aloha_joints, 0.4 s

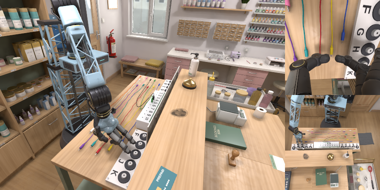R joints 36 53 11 87 -9 38 -36, 743 -360 55, 8 3 -100, 97 23 9, 14, tips 0 -20 158, 30 124 157, 0 17 160, -30 124 157. Torso joints 592. Camera 1168 -727 682, -46 72 -52, 83 56 4
[0.635, 0.925, 0.194, 1.515, -0.148, 0.658, -0.637, 0.09, 0.000, -0.020, 0.158, 0.030, 0.124, 0.157, 0.000, 0.017, 0.160, -0.030, 0.124, 0.157, 0.592]

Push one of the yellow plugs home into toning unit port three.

[0.638, 0.945, 0.198, 1.529, -0.143, 0.614, -0.635, 0.09, 0.000, -0.020, 0.158, 0.030, 0.124, 0.158, 0.000, 0.017, 0.160, -0.030, 0.125, 0.157, 0.591]
